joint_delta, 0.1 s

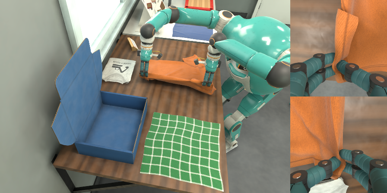R joints 122 56 -74 69 98 -86 -11, 666 -153 75, 12 15 -98, 60 78 19, 0, tips 0 -5 141, 12 9 145, -12 9 146. L joints 139 56 -83 117 -73 88 -38, 422 59 86, 6 6 -100, -62 -78 -8, 0, tips 0 5 142, 12 -10 145, -12 -9 145. Torso joints 314. Base. Camera 1075 646 825, -32 -62 -72, -89 45 1

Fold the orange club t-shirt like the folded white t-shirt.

R471538519549503547505500t500523485i500478489m500478488 L520455484504478519546501t500478486i500522488m500521489
